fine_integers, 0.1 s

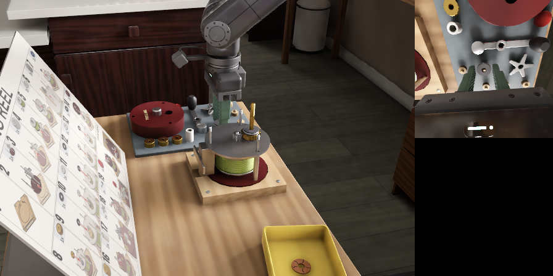R 627 -32 27, 0 0 -100, 45 -89 0, 33. Camera 480 811 515, 17 -83 -53, -98 -21 1
62750,-3221,2692,-30566,-7258,-71,3306

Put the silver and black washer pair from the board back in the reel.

62723,-3230,2708,-30571,-7254,-78,2306
